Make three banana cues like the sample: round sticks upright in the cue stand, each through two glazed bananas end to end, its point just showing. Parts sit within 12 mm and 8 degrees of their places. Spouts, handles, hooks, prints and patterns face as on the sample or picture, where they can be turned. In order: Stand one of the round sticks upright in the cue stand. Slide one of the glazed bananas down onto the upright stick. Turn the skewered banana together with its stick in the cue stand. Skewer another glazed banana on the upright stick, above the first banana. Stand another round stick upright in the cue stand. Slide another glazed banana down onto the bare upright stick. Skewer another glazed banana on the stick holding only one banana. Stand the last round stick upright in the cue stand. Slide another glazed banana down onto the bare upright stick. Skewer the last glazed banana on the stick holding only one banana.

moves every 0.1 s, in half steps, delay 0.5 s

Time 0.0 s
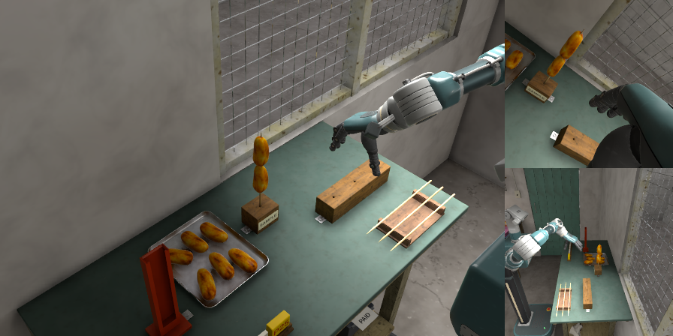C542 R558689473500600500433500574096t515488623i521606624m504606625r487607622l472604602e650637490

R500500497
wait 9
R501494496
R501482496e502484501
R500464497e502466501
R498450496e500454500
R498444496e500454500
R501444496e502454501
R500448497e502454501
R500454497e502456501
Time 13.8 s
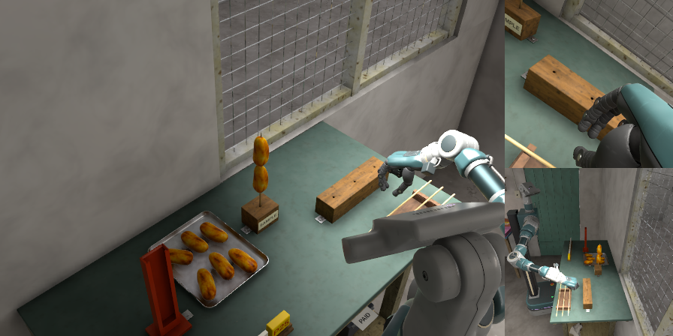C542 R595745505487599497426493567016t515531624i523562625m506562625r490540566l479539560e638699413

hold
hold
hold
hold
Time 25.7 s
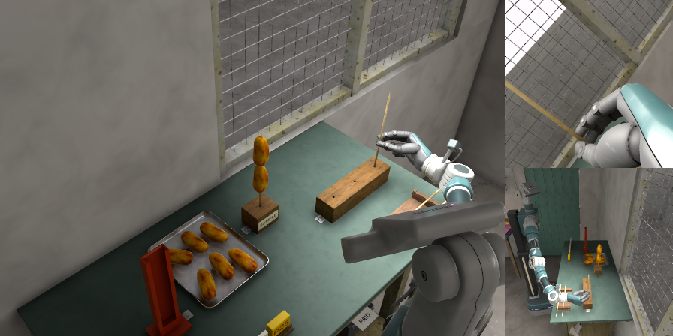C542 R591732539402502520520495598002t516537625i524555625m507553626r490541561l478540555e610715428

Rt500490500i500511500m500512500r500500502l500500502
Rt500486500i500515500m500516500r500499503l501499503
Ri500513500m500513499r500499503l501499503
Rr500500502
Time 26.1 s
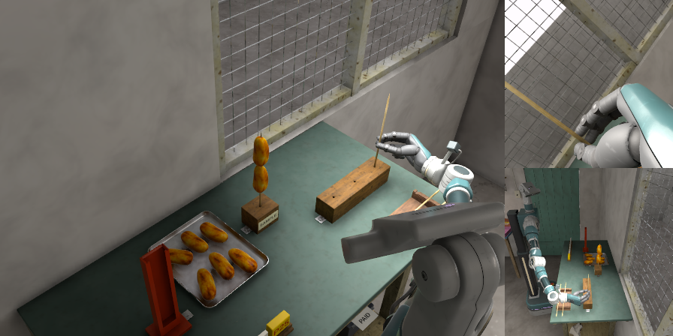C542 R591732539402502520520495598005t516535625i524556625m507555626r490541561l478540555e610715428

Rm500503500r500500502
R498494491
hold
hold
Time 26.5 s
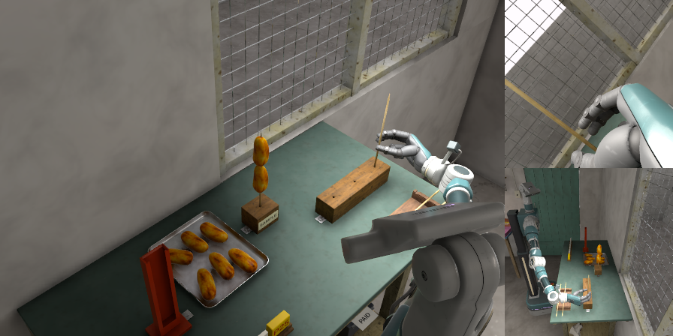C542 R591732539402502520520496598031t515523625i524569625m507570626r490540563l479540558e610715428

R498496493
hold
R502496492
R509496490502500501500
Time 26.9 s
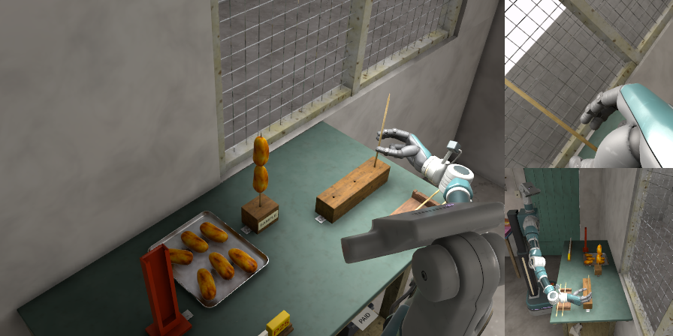C542 R591732538402502520520495598040t515519625i524574625m507575625r490540566l479539559e610715428

R518496486505500497500
R524494480508500492500
R522496467512498487500
R515496454518496480500
R500496440523494477500e540530447
R484496429526492474500
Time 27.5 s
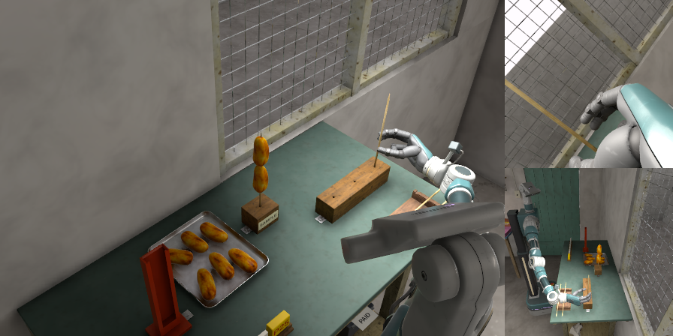C542 R592732538402502520520495598040t515519625i524574625m507575625r490540566l479539559e611715428

R466500420526488472500
R453504416526486472500
R438506416526484474500
R429510418525480476500
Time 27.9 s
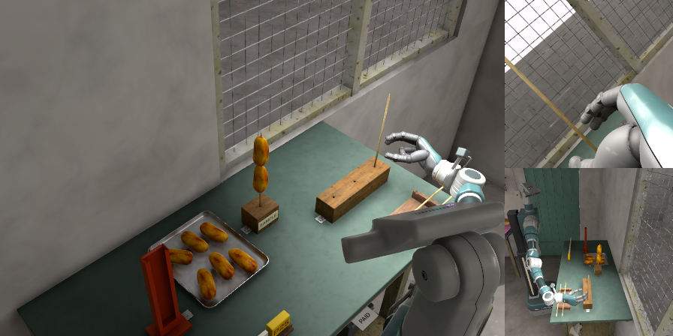C542 R596732532403511519517483597040t515519625i524574625m507575625r490540566l479539559e615717423

R421510424523478477500e505522460
R416514429523476477500e504514470
R411514432521474477500
R408514433521472477500
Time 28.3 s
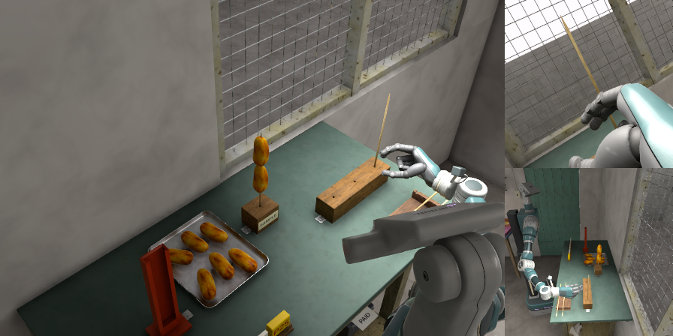C542 R589733516405527515504463593040t515519625i524574625m507575625r490540566l479539559e623726407

R404514436518472478500
R402514440518472478500
R400512443518470478500e496496513
R399512445518470478500e497490524
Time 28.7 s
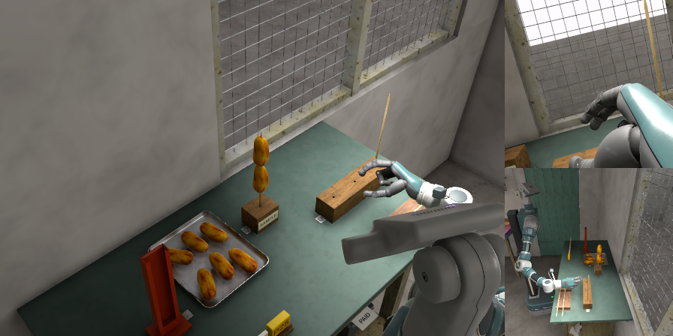C542 R573737501409541507483449585040t515519625i524574625m507575625r490540566l479539559e625731397

R398512447516470480500
R397510445516470480500
R395508444516468480500
R395508444516468480500
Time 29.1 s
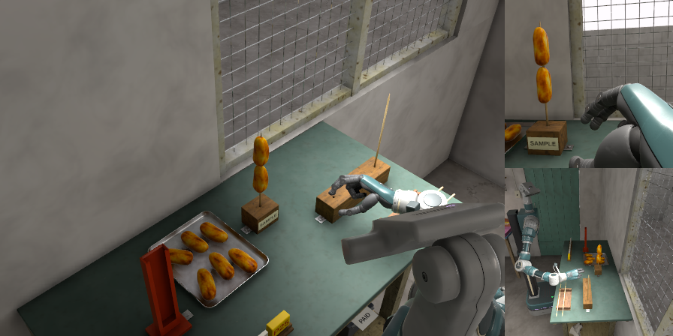C542 R554740488417555496459443572040t515519625i524574625m507575625r490540566l479539559e624733394

R395508446516470480500e478478558
R395506444516470480500
R398504443514470479500
R400502441514470479500
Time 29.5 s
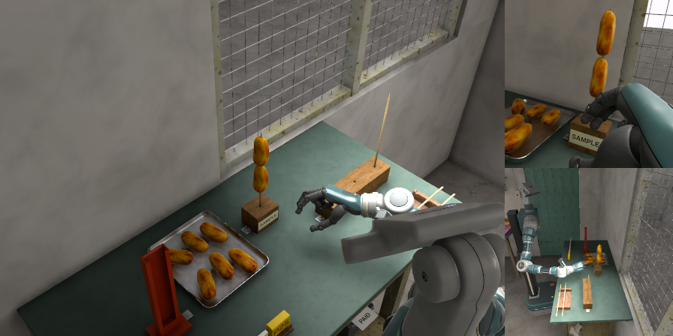C542 R533743477428568487437444554040t515519625i524574625m507575625r490540566l479539559e623731399

R402502442516470480500
R404502440516468480500
R410502444516468480500
R417502446516470480500
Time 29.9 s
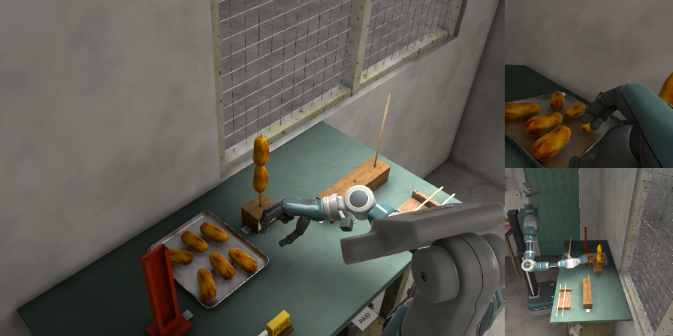C542 R512746466443580480420450532040t515519625i524574625m507575625r490540566l479539559e618727410

R427506449516470480500
R438508454516470480500
R450510461514470481500
R462510471513474483500
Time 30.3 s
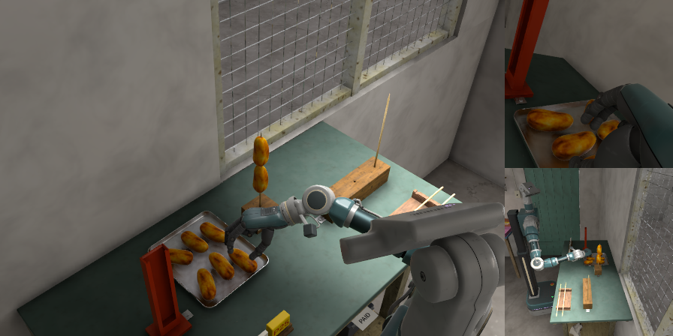C542 R493747454460589479408461508040t515519625i524574625m507575625r490540566l479539559e606724422

R476508481510480486500
R487506488508486492500
R494504492505492495500
hold
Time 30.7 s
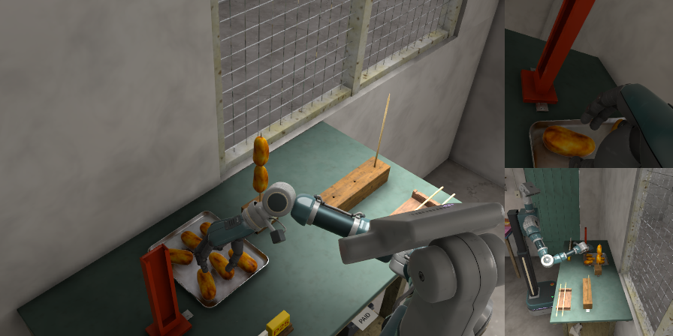C542 R479749445478596483404476484040t515519625i524574625m507575625r490540566l479539559e589723430

R499498496500500500500
hold
hold
hold
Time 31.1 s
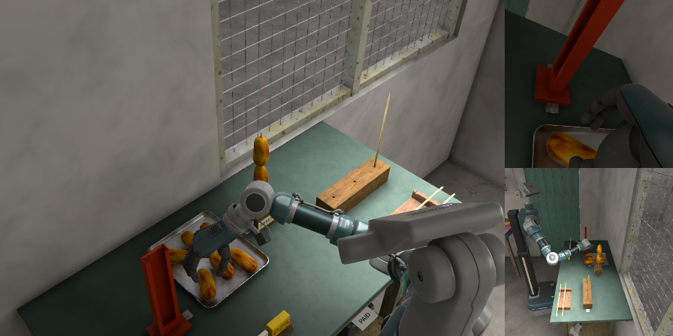C542 R475751442489599487406485470040t515519625i524574625m507575625r490540566l479539559e579722432

R501500498
R502502501
hold
R502500501
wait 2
R501506496
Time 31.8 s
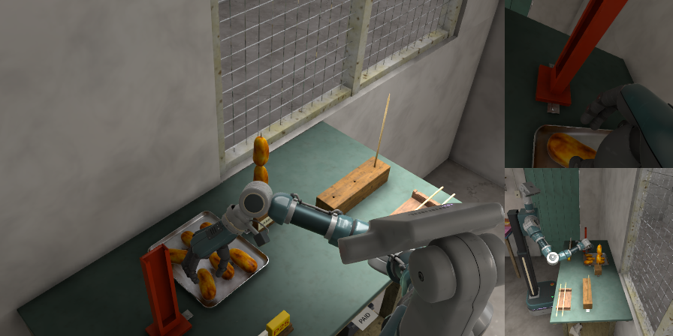C542 R475752442489599487406486470040t515519625i524574625m507575625r490540566l479539559e578722432

R501514496500498500500
R501524496500496500500
R499530498500496500500
R497534497
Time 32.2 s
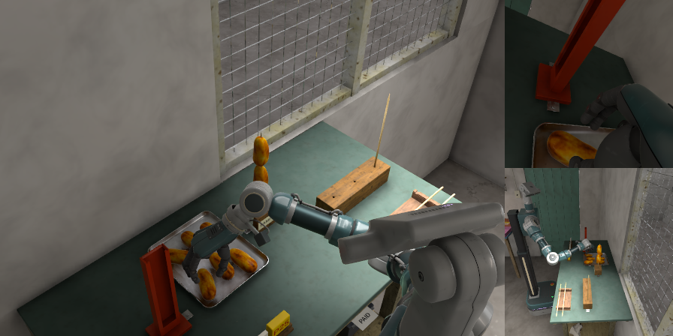C542 R475752442489599487406486470040t515519625i524574625m507575625r490540566l479539559e578722432

R497532495t500505500i500497500m500497500
R497524495t500507500i500495500m500495500
R499516496t500507500m500495500
R501508498t500506500i500495500m500495500
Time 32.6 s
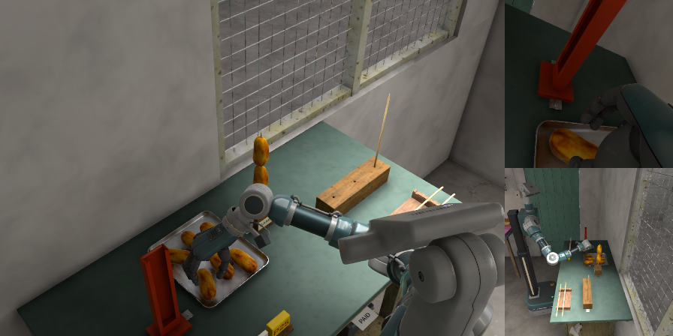C542 R475755442489599487406486468040t515519625i524574625m507575625r490540566l479539559e578723431

R501504498t500503499i500499500m500499500
Rt500507498i500497499m499497499r500500499
R501504498501498498500t500511497i499496499m499495498r500500497l500500497
Rt500512497i499495499
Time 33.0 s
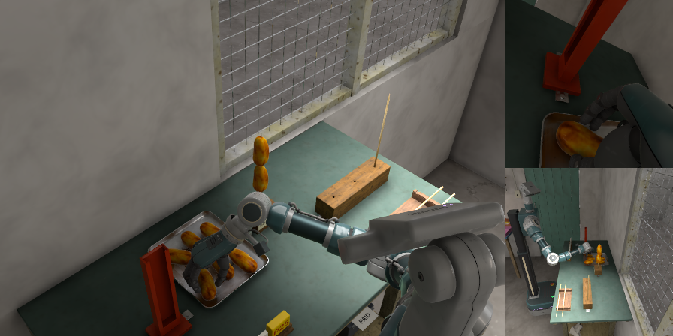C542 R475761442490599486407486467034t515523625i524572625m507572625r490540566l479539559e577725430

Rm500495498r500500497l501500497
Rr500500497l501501498
Rl501501498
Rr500500497l500500498
